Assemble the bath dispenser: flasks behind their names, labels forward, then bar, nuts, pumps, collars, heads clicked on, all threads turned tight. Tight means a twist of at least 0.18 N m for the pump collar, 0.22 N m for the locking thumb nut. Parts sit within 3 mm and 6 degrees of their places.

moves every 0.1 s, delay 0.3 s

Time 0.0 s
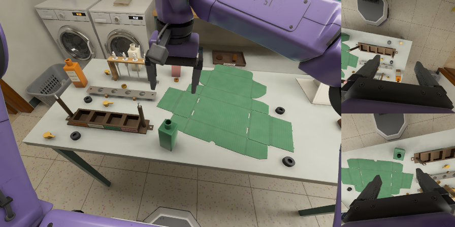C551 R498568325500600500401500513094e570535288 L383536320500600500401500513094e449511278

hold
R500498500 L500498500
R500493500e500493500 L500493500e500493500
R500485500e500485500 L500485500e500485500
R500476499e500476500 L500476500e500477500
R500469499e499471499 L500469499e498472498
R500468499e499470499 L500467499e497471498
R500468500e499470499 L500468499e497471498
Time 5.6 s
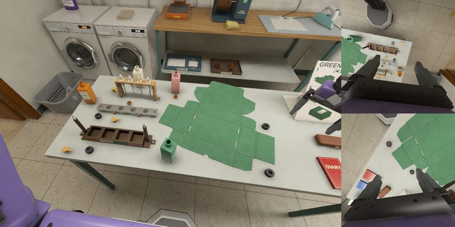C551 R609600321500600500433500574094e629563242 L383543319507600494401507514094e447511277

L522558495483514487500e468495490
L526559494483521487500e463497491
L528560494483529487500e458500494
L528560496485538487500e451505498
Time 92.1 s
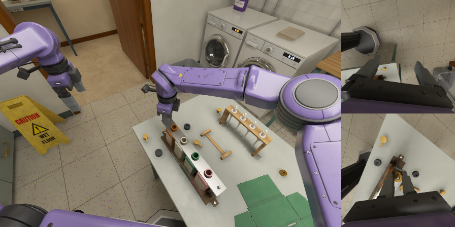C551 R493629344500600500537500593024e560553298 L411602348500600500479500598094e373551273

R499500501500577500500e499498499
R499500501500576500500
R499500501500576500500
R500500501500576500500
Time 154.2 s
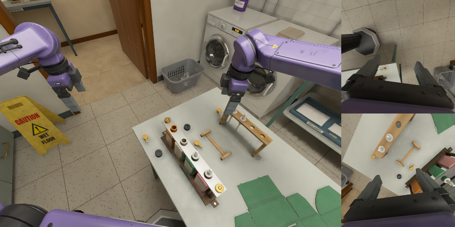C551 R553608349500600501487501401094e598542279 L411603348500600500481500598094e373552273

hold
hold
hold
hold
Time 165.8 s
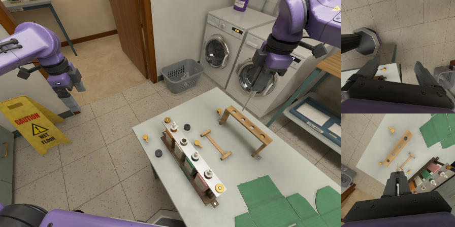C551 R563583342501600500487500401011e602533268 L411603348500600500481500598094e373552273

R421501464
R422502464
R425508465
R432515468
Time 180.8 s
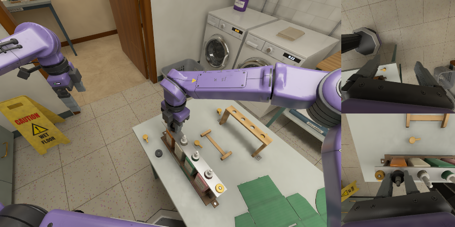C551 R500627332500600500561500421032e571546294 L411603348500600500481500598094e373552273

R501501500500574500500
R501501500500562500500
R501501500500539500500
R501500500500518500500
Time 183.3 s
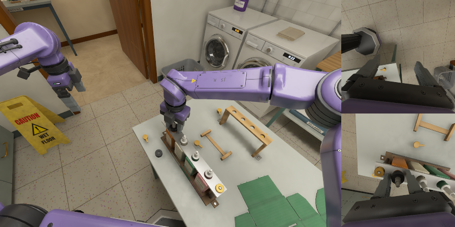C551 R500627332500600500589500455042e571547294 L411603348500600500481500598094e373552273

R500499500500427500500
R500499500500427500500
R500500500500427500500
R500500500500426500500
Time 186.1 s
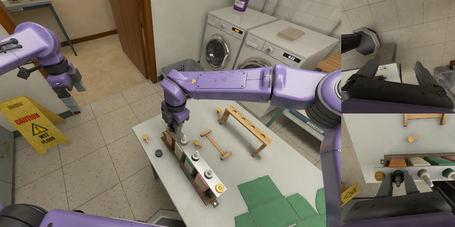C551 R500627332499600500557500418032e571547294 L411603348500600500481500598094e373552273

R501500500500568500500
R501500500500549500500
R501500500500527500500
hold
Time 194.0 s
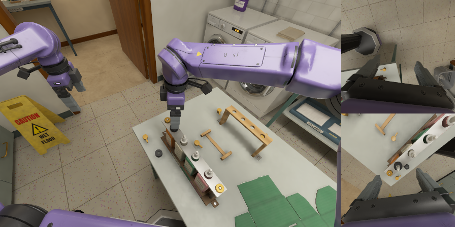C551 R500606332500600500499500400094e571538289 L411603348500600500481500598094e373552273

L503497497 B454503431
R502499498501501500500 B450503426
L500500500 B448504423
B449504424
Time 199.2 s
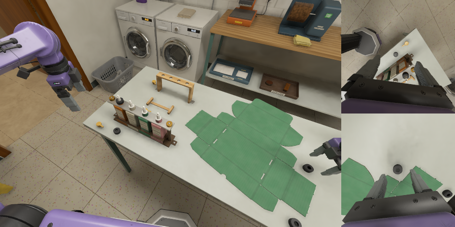C551 R643649303500600500500500400054e630584221 L411602348500600500481500598094e373552273

R500518500
hold
hold
R500500500500500500460
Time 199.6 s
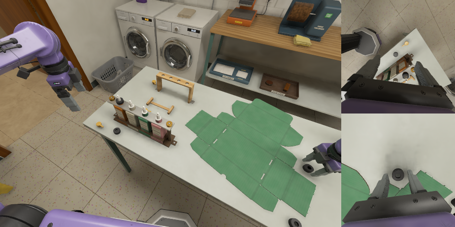C551 R643660304501600500500500400050e631579225 L411602348500600500481500598094e373552273

R500500500500500500460
R500500500500500500460
R500500500500500500490
R500500500500500500490
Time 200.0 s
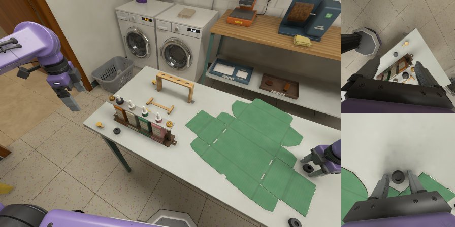C551 R643663304501600500500500400045e631576226 L411602348500600500481500598094e373552273

R500500500500500500490
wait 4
R499489500500499500500e501509494
R496477501500496500500e500515488
R488459503500485500500e498520484
R480447504499471500500
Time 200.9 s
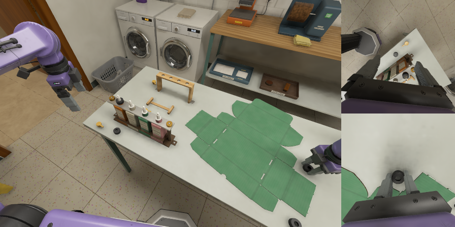C551 R643663304501600500500500400032e631576227 L411602348500600500481500598094e373552273

R471435507499458500500
R465428509499451500500
R460425511500446500500
R455427512500444500500
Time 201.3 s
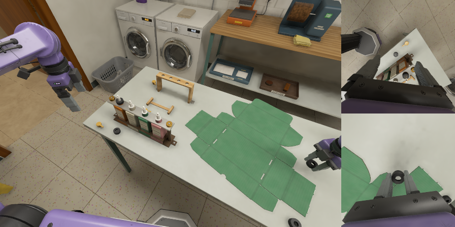C551 R639650305501600500519500402032e630582223 L411603348500600500481500598094e373552273

R448434514499442501500
R441443515499440500500
R433455518499440500500
R426466519500440501500
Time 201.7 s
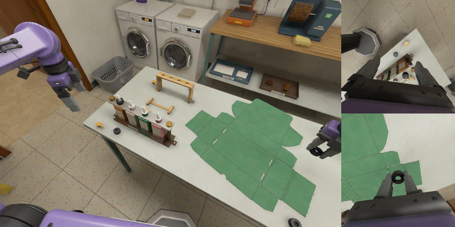C551 R628629308501600501565500424032e631578224 L411603348500600500481500598094e373552273

R421479521500442501500
R417489521500443501500
R415496522500444501500
R414499522500445501500
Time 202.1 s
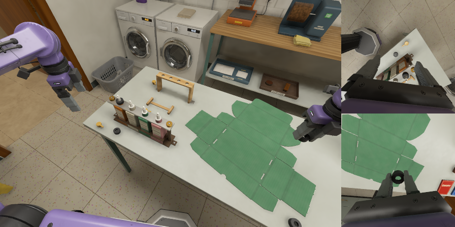C551 R604611314501600500599499489032e630564233 L411603348500600500481500598094e373552273

R414500523500445502500
R414501522500446502500
R414501522500446502500
R414501522500446501500
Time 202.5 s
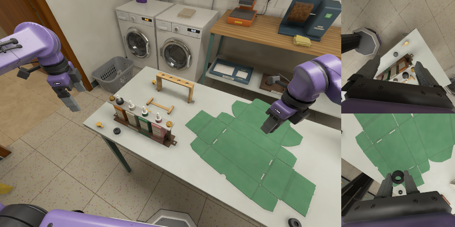C551 R577609321501600500586499550032e623549249 L411603348500600500481500598094e373552273

R414500523500445501500
R414500523500445501500
R414501522500445501500
R414501522500446501500
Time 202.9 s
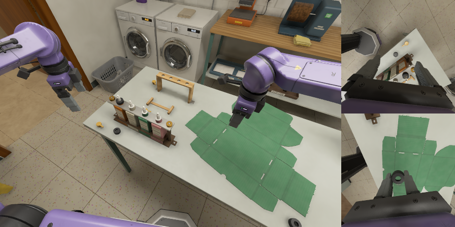C551 R550609329501600500542500591032e609541267 L411603348500600500481500598094e373552273

R414501522500446501500
R414501522500446502500
R416501521501447502500
R421501520501450502500
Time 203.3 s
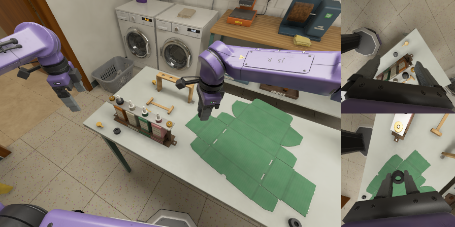C551 R522609336501600499481501598032e590539283 L411603348500600500481500598094e373552273

R434500517501458501500
R449500512501468501500
R470500507501481501500
hold
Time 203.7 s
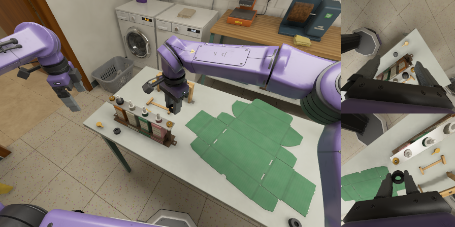C551 R496609343500600499430501572032e566543293 L411603348500600500481500598094e373552273

R496500502
R500500501500499500500
hold
hold
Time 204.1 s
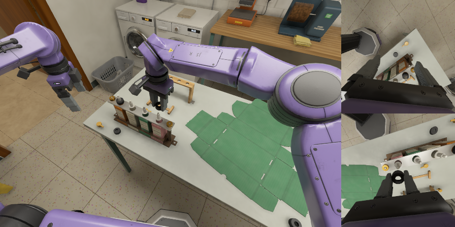C551 R486609345500600499416500555032e553546295 L411603348500600500481500598094e374552273

hold
R497507496
R495515493
R494523492
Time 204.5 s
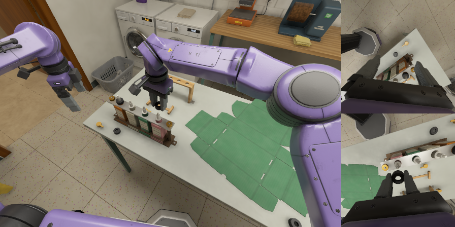C551 R486609346500600499416500554032e552546295 L411603348500600500481500598094e373552273

R496525494
R498525497
R500523498501496500500
R501518500501475500500
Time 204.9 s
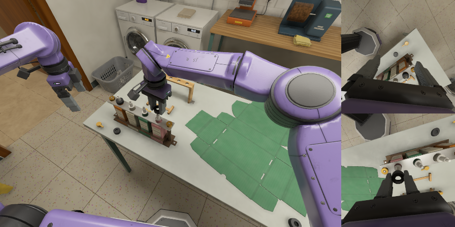C551 R484614344500600499416500554032e552548296 L411603348500600500481500598094e373552273

R501512500501455500500
R500506500500457500500
hold
hold
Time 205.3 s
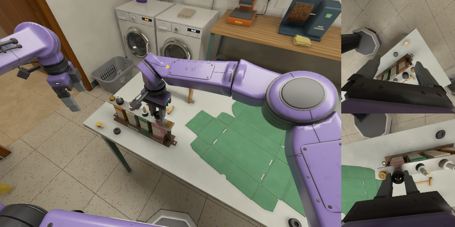C551 R484621343500600500409500542032e552551297 L411603348500600500481500598094e373552273

R500500500500498500500
hold
hold
R501502500
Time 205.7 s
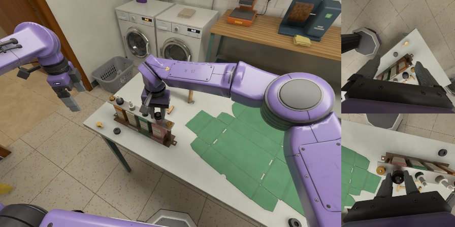C551 R484623343500600500401500513032e552552297 L411603348500600500481500598094e373552273

R501503500500497500500
R501506500500485500500
R501507500500471500500
R501507500500461500500
R501505500500458500500
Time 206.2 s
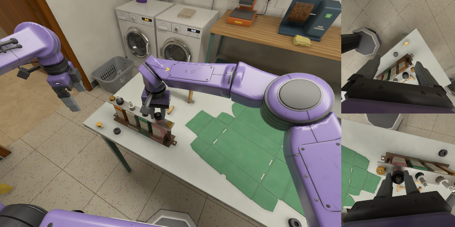C551 R484623343500600500401500511032e552553297 L411603348500600500481500598094e373552273

R501505500500469500500
hold
R500500500500494500500
hold
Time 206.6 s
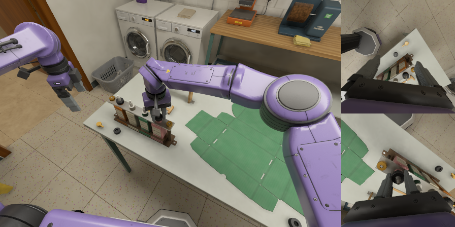C551 R484625344500600500405500470032e553554298 L411603348500600500481500598094e373552273

hold
R500500500
R500501500
R500503500
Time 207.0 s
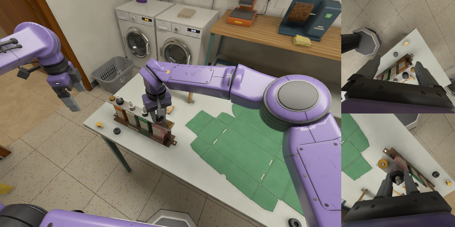C551 R484625343500600500408500461032e553554298 L411603348500600500481500598094e373552273

R500503500
hold
R500502500500513500500
R500501500500535500500
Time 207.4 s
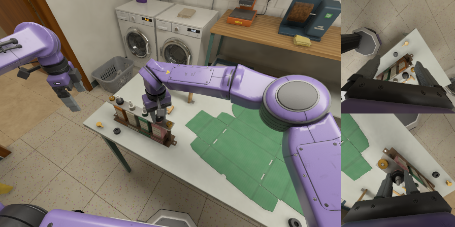C551 R484626343500600500408500461032e553554298 L411603348500600500481500598094e373552273

R500501500500556500500
R500501500500569500500e499498499
R500501500500573500500
R500501500500574500500
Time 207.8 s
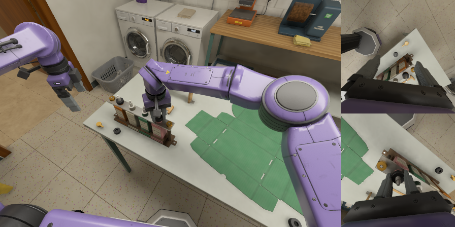C551 R484626344500600500402500480032e552554298 L411603348500600500481500598094e373552273

R500501500500574500500
R500501500500574500500
R500501500500574500500
R500501500500574500500
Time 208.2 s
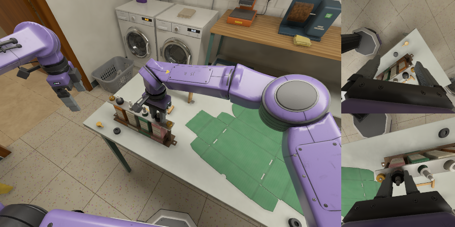C551 R484626344500600500418500558032e552554298 L411602348500600500481500598094e373552273

R500501500500574500500
R500501500500574500500e498498500
R500501500500574500500
R500501500499574500500
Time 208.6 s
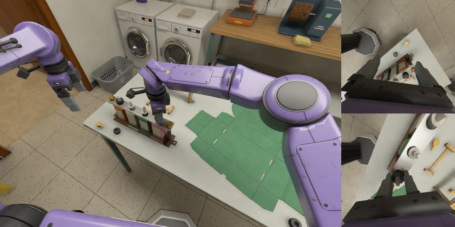C551 R484626344500600500489500599032e552554298 L411602348500600500481500598094e373552273

R500501500499574500500
R500501500499574500500
R500501499499574500500
R500501499499574500500
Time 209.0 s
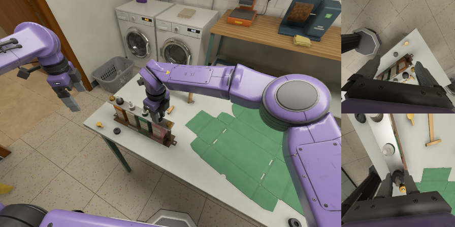C551 R484626344500600500567500575032e552553298 L411603348500600500481500598094e373552273

R500501499499574500500e498498499
R500501500499574500500
R500501500500574500500
R500501500500574500500
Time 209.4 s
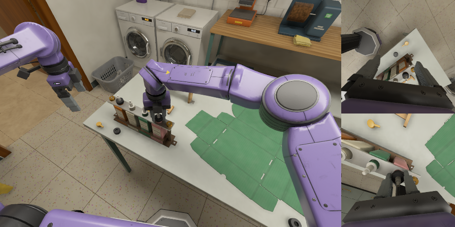C551 R484626344500600500600500500032e552554298 L411603348500600500481500598094e373552273

R500501499500574500500
R500501499500574500500
R500501499500574500500
R500501500500574500500
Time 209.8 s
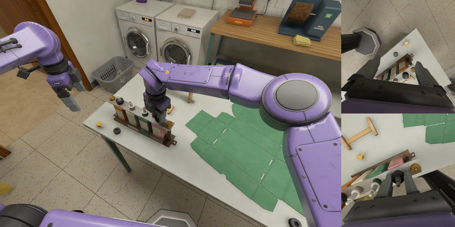C551 R484626344500600500567500426032e552553297 L411602348500600500481500598094e373552273

R500501500500574500500e498497499
R500501500500574500500
R500501499500561501500
R500501499500539500500
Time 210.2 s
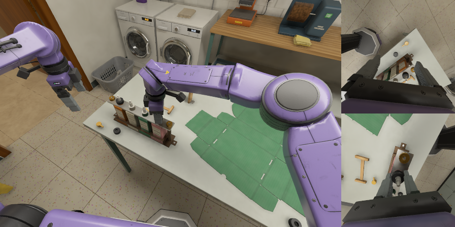C551 R484626344500600500489500401032e552552297 L411603348500600500481500598094e373552273

hold
R500501500
hold
hold
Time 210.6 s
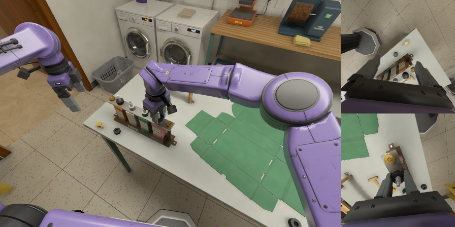C551 R484627344500600500434500425032e551552297 L411603348500600500481500598094e373552273

R500501500500500501510
hold
hold
hold
R500500500500496500500
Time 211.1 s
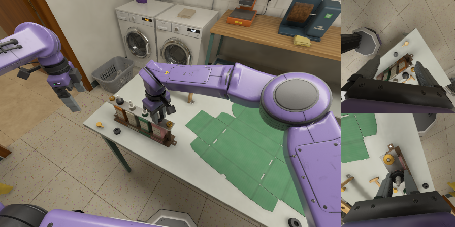C551 R484627344500600500430500428037e551552297 L411603348500600500481500598094e373552273

R500500500500477500500
R500500500500454500500
R500499500500436500500
R500499500500429500500
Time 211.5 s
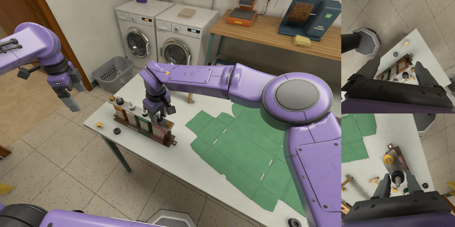C551 R484627344500600500430500428042e551552297 L411603348500600500481500598094e373552273

R500499500500427500500
R500500500500427500500
R500500500501427500500
R500500500501427500500
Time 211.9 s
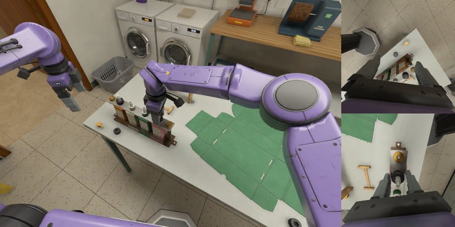C551 R484627344500600500483500401042e552553297 L411603348500600500481500598094e373552273

R500500500501427500500
R500500500500427500500
R500500500500427500500
R500500499500427500500
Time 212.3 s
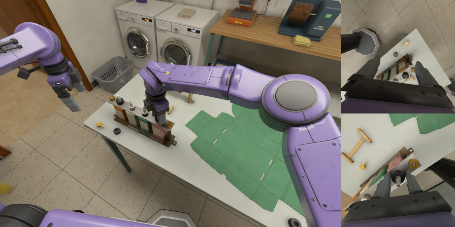C551 R484627344500600500562500421042e552553298 L411603348500600500481500598094e373552273

R500500499500427500500e499498499
R501500499500427500500
R501500500500427500500
R500500500500427500500
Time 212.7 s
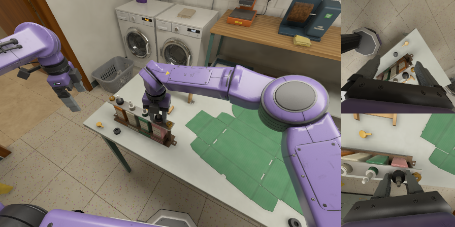C551 R484627344500600500598500482042e552554298 L411603348500600500481500598094e373552273

R500500500500427500500
R500500500500430500500
R500500500500450500500
R500500500500472500460
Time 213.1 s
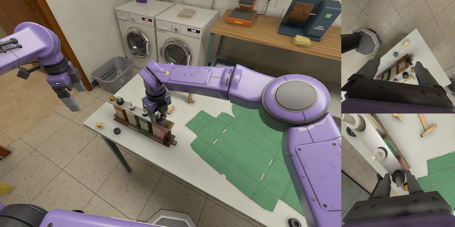C551 R484627344500600500573500568042e552554298 L411603348500600500481500598094e373552273

R500499500500490500460
R500499500500498500460
R500499500500500500490
R500500500500504500490
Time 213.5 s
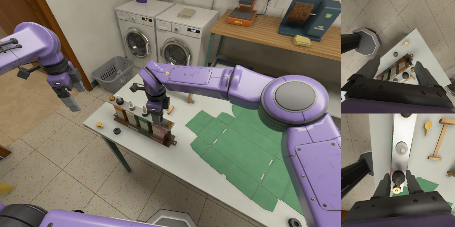C551 R484627344500600500518500598042e552554298 L411603348500600500481500598094e373552273

R500500500500523500490
R501500500500546500500
R500500500500564500500
R500500499500571500500e500497499
